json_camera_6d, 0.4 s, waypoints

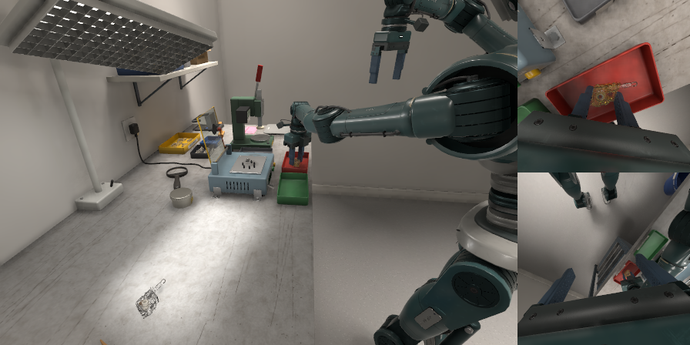R 376 -282 797, 3 90 44, -81 28 -51, 110. L 152 -50 1100, -1 88 48, 77 -29 56, 38. Camera 476, -3 -90 -44
{"right": {"position": [0.376, -0.282, 0.797], "rotation": [0.580, 0.347, -0.737, -0.814, 0.276, -0.510], "gripper": 0.110}, "left": {"position": [0.152, -0.050, 1.100], "rotation": [-0.637, -0.374, 0.674, 0.771, -0.295, 0.565], "gripper": 0.038}}

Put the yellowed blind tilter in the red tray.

{"right": {"position": [0.376, -0.282, 0.797], "rotation": [0.580, 0.347, -0.737, -0.814, 0.276, -0.511], "gripper": 0.110}, "left": {"position": [0.152, -0.047, 1.101], "rotation": [-0.637, -0.375, 0.673, 0.771, -0.295, 0.565], "gripper": 0.035}}
